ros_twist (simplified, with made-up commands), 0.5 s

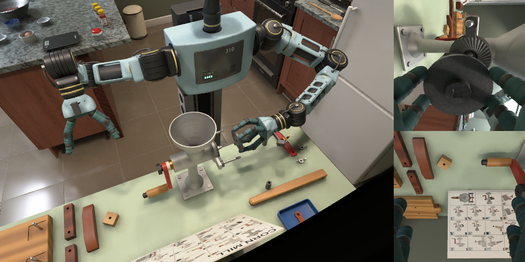R 300 -489 292, 50 0 -87, 0 100 0, 112, tips 19 -66 131, 19 66 131, -19 66 131, -19 -66 131. L 383 -47 166, -2 -99 -16, 0 -16 99, 65, tips 19 39 130, 19 -42 131, -19 -43 131, -19 40 131. Base. Camera 835 -348 832, -62 21 -76, 37 93 -5

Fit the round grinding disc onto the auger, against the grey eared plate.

right_twist: {linear: {x: 0.000, y: -0.001, z: 0.000}, angular: {x: 0.00, y: 0.00, z: 0.00}}
right_gripper: {position: 0.112}
right_thumb: {thumb_x: 0.000, thumb_y: 0.000, thumb_z: 0.000}
right_index: {index_x: 0.000, index_y: 0.000, index_z: 0.000}
right_middle: {middle_x: 0.000, middle_y: 0.000, middle_z: 0.000}
right_ring: {ring_x: 0.000, ring_y: 0.000, ring_z: 0.000}
left_twist: {linear: {x: 0.002, y: -0.080, z: 0.002}, angular: {x: -0.07, y: 0.01, z: 0.01}}
left_gripper: {position: 0.050}
left_thumb: {thumb_x: 0.000, thumb_y: 0.000, thumb_z: 0.000}
left_index: {index_x: 0.000, index_y: 0.000, index_z: 0.000}
left_middle: {middle_x: 0.000, middle_y: 0.000, middle_z: 0.000}
left_ring: {ring_x: 0.000, ring_y: 0.000, ring_z: 0.000}
cmd_vel: {linear: {x: 0.000, y: 0.000}, angular: {z: 0.000}}
